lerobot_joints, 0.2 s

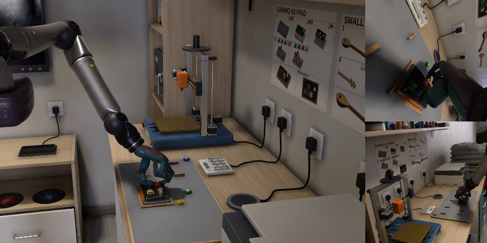R joints -57 90 -42 105 12 -17 36, 506 11 823, 1 -47 -88, 100 1 0, 13, tips 18 27 106, 17 66 108, 6 45 64, -10 42 57, -22 41 51. Torso joints 851. Base. Camera 312 -1215 1441, 21 93 -31, 98 -22 0
{"j1.pos": -56.7, "j2.pos": 90.3, "j3.pos": -41.8, "j4.pos": 105.0, "j5.pos": 12.1, "j6.pos": -17.0, "j7.pos": 36.0, "grip.pos": 14, "thumb_x.pos": 17.5, "thumb_y.pos": 27.4, "thumb_z.pos": 106.5, "index_x.pos": 17.3, "index_y.pos": 66.5, "index_z.pos": 107.6, "middle_x.pos": 6.3, "middle_y.pos": 44.5, "middle_z.pos": 64.4, "ring_x.pos": -10.1, "ring_y.pos": 41.8, "ring_z.pos": 57.1, "little_x.pos": -22.1, "little_y.pos": 41.1, "little_z.pos": 51.4, "t1.pos": 851.3, "forward.pos": 0.0, "left.pos": 0.0, "turn_left.pos": 0.0}

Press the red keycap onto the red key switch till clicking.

{"j1.pos": -56.8, "j2.pos": 89.8, "j3.pos": -41.9, "j4.pos": 105.5, "j5.pos": 11.9, "j6.pos": -17.0, "j7.pos": 35.9, "grip.pos": 14, "thumb_x.pos": 17.8, "thumb_y.pos": 27.5, "thumb_z.pos": 106.6, "index_x.pos": 16.8, "index_y.pos": 66.7, "index_z.pos": 107.5, "middle_x.pos": 6.3, "middle_y.pos": 44.4, "middle_z.pos": 65.7, "ring_x.pos": -10.1, "ring_y.pos": 41.8, "ring_z.pos": 59.1, "little_x.pos": -21.1, "little_y.pos": 41.1, "little_z.pos": 52.4, "t1.pos": 851.4, "forward.pos": 0.0, "left.pos": 0.1, "turn_left.pos": 0.0}
